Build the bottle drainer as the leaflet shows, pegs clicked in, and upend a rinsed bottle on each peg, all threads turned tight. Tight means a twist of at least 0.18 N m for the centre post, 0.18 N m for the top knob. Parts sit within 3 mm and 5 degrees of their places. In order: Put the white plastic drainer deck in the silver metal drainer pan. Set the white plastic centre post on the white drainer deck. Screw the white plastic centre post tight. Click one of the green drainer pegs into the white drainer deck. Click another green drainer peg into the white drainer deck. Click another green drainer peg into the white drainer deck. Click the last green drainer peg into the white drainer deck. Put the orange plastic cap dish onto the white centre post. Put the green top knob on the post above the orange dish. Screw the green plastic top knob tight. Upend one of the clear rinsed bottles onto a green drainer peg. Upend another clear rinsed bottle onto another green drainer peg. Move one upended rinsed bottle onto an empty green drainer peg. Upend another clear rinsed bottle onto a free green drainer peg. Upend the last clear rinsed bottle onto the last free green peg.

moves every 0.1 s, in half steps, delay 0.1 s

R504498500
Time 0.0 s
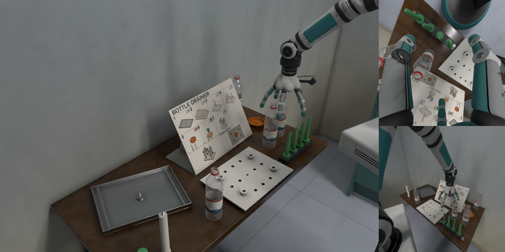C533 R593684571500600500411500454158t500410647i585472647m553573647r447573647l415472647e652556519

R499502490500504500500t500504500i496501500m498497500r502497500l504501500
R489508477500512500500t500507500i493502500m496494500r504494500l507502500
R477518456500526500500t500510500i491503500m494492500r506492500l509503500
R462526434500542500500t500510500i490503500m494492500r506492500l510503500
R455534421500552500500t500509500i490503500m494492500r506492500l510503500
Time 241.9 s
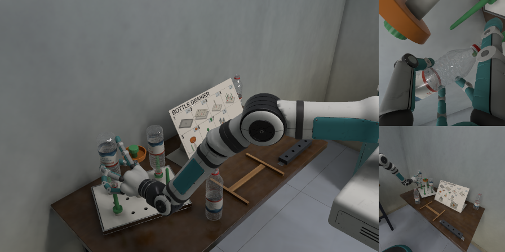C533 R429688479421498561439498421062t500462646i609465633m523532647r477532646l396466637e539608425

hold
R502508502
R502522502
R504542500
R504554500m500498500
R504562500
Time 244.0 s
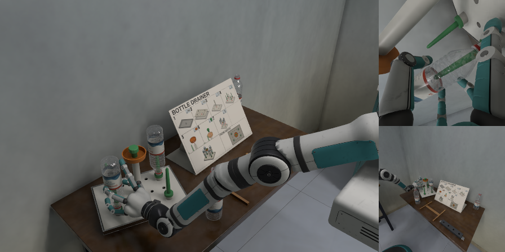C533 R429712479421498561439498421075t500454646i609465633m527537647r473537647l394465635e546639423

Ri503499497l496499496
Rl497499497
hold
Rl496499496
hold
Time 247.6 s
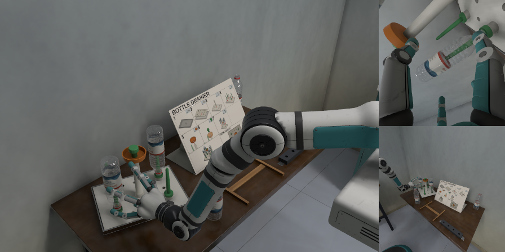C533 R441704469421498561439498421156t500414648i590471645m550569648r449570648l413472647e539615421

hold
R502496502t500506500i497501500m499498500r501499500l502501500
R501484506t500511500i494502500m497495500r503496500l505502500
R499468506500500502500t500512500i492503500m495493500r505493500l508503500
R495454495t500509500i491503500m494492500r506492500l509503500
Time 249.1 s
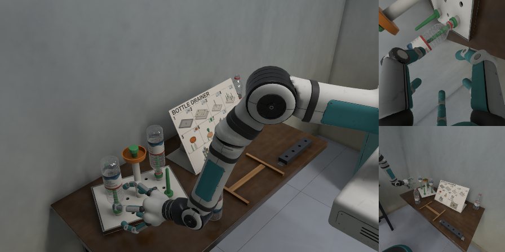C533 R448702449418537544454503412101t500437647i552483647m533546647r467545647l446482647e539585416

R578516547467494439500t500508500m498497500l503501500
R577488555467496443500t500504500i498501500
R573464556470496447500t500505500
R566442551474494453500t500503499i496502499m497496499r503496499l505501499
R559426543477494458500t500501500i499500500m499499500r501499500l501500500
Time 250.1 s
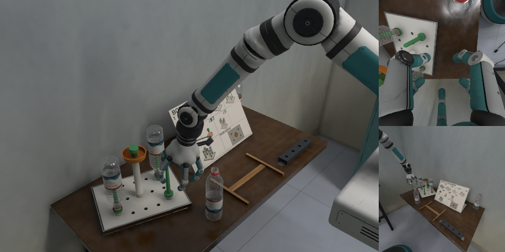C533 R485685468481598506464498407083t500450647i547484646m529540647r471540647l453485647e562551434

R558428513493498477500
R547448509496498482500
R533468504497500488500
R516486502
R506494501500500498500
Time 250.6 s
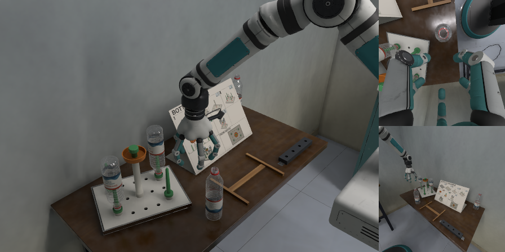C533 R499670471499600500465500406084t500450647i548484647m529540647r471540647l453485647e569543433

hold
hold
B502500500
B506499500
B513497500
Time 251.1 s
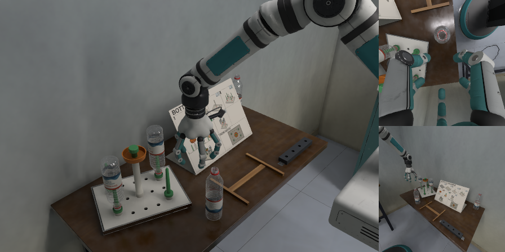C533 R499669471500600500465500406084t500450647i548484647m529540647r471540647l453485647e569542433

B521495501
B527493501
B533492500
B538491500
B541491501
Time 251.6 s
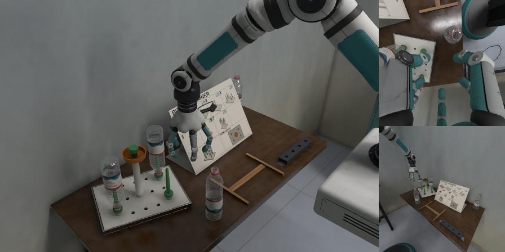C533 R492669482500600500466500406084t500450647i548485647m529540647r471540647l453485647e562543444

B544490501
B546490501
B547489501
B546489501
B545490501
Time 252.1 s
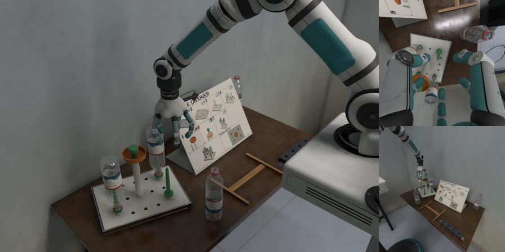C533 R478669502500600500466500406084t500450647i548485647m529540647r471540647l453485647e548542465

B542491501
B539491501
B534492500
B529493500
B523495501
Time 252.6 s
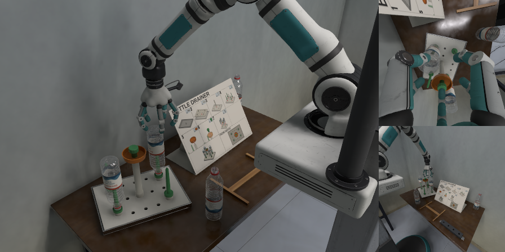C533 R465669521500600500466500406084t500450647i548484647m529540647r471540647l453485647e536542484

B516496501
B509498500
hold
hold
hold
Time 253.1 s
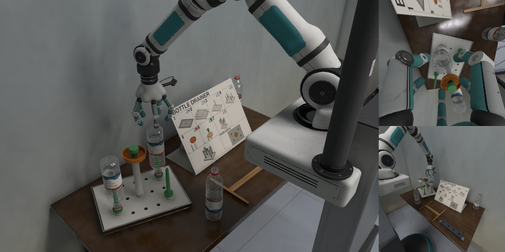C533 R461669527500600500466500406084t500450647i548484647m529540647r471540647l453485647e531542490

hold
hold
hold
hold
hold
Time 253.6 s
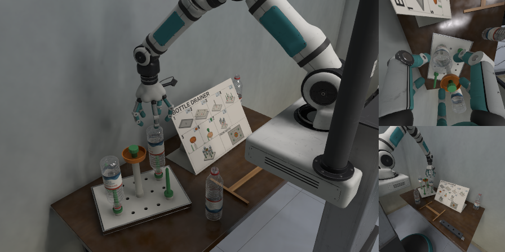C533 R461669527500600500466500406084t500450647i548484647m529540647r471540647l453485647e531542490

R504514502
R506534501
R506552501
R504560502
R504554502
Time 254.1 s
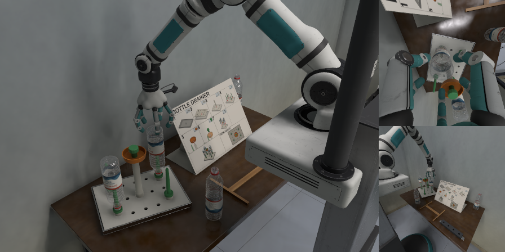C533 R461678528500600500466500406084t500450647i548484647m529540647r471540647l453485647e528546492

R504540500
R504520500
R504504500
hold
Rt500502500i498500500m499498500r501499500l502501500
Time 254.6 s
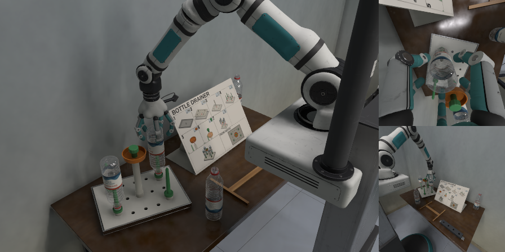C533 R461686528500600500466500406084t500450647i548484647m529540647r471540647l453485647e525551494

Rt500505500i495501500m497496500r503496500l505502500
Rt500505500
Rt500505500i495502500m497496500r503496500l505502500
Rt500505500i495502500m497496500r503496500l506501500
Rt500505500i495502500m497496500r503496500l506501500
Rt500505500i495502500m497496500r503496500l505501500
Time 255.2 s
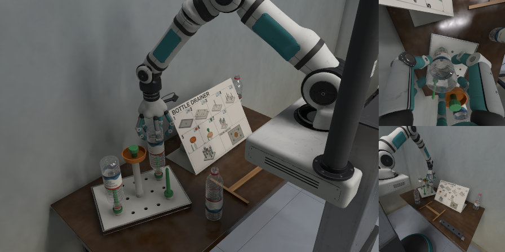C533 R461686528500600500466500406072t500456647i542486647m526535647r474536647l459487647e525551494

Rt500505500i495502500m497496500r503496500l505502500
Rt500505500i495502500m497496500r503496500l505502500
Rt500505500i495502500m497496500r503496500l505502500
Rt500505500i495501500m497496500r503496500l506502500
Rt500501500i495501500m499500500r503496500l501500500
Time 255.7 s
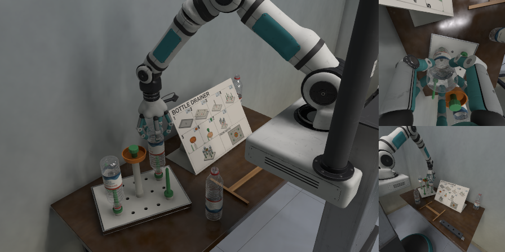C533 R461686528500600500466500406057t500464647i535489647m522530647r478530647l466489647e525551494

Rt500502499i498500499m498498499r501498499l503501499
Rt500503499i497501499m497496498r502497499l505501498
hold
Ri497501499r502498499
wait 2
R504482500
R504462500
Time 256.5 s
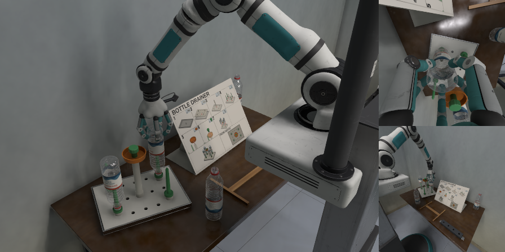C533 R461686528500600500466500406054t500465647i534489647m522530647r480528647l467489647e525551494

R504442500
R502428500
R502422500
R502422500
R504422502
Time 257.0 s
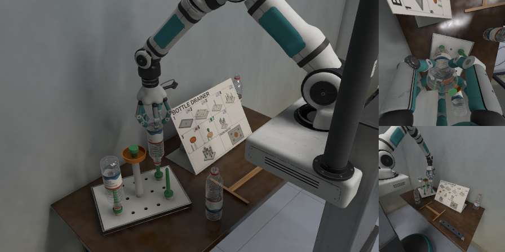C533 R461668528500600500466500406054t500465647i534489647m522530647r480528646l467489647e533541489

R502422500
R492424499
R473430497
R445446492500494500500
R420462485500486500500
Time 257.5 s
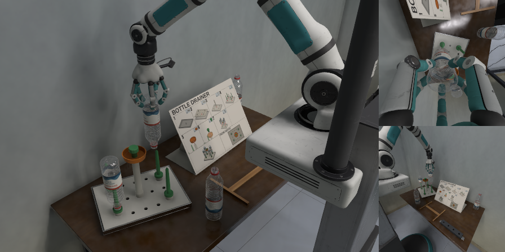C533 R458649527500600500466500406054t500465647i534489647m522529647r480528646l467489647e537536486

R405478481500480500500
R405490477498476500500
R409504466498472500500m499496499r501498499
R415514458500472502500
R422518449500476502500
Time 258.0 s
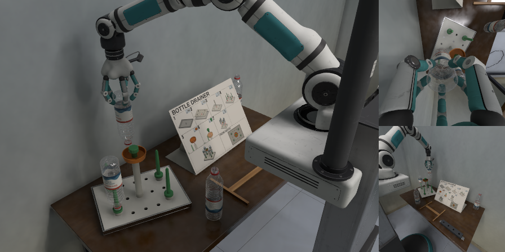C533 R433645521501600500486500401054t500465647i534489647m522529647r480528646l467489647e523549486

R431518446500480502500
R451514457500486502500
R471510473500494502500
R488502487
hold
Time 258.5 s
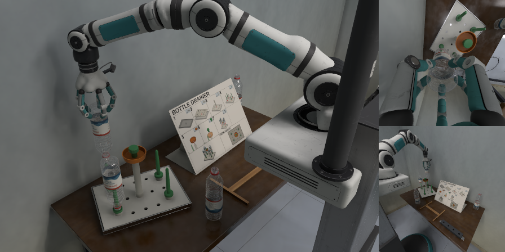C533 R415650509501600500502500400054t500465647i533489647m522529647r480528646l467489647e511564482

hold
R504498502
R504500502
R502508500500498500500
R500516500
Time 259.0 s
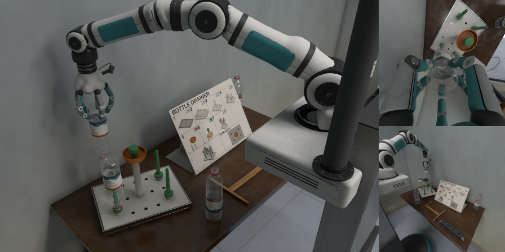C533 R415650509500600500502500400054t500465647i533489647m522529647r480528646l467489647e511564482

R500520500502500498500
R502520500
R504524500t500503499i497502499m497497499r500499500
R504524500
R504524500
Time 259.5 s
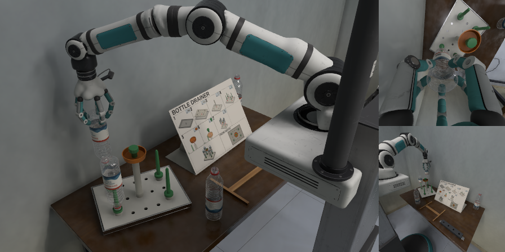C533 R414656509502600501502501400054t500465647i533489647m522529647r480528646l467489647e509568482

R504522500
R506514499
hold
R504496502
hold
